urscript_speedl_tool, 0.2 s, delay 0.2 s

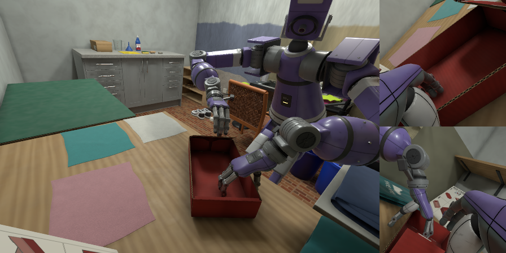R 133 286 526, 1 81 -58, 1 -58 -81, 53, tips 15 13 124, 21 82 125, 4 82 125, -12 82 121. L 181 387 381, 3 100 0, 100 -3 2, 85, tips 15 3 124, 21 -97 125, 4 -97 125, -13 -97 122. Base. Camera 406, 4 46 89, 100 -8 0

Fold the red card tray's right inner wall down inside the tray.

speedl(in_tool([0.001, 0.004, 0.015, 0.00, 0.00, 0.00]), a=5) # right
rq_move(110) # right
set_thumb([-0.001, -0.005, 0.000]) # right
set_index([0.000, 0.000, 0.000]) # right
set_middle([0.000, 0.000, 0.000]) # right
set_ring([0.000, 0.000, 0.000]) # right
speedl(in_tool([0.000, 0.000, 0.000, 0.00, 0.00, 0.00]), a=5) # left
rq_move(26) # left
set_thumb([0.000, 0.000, 0.000]) # left
set_index([0.000, 0.000, 0.000]) # left
set_middle([0.006, 0.003, -0.003]) # left
set_ring([0.000, 0.000, 0.000]) # left
set_base([0.000, 0.000, 0.00])
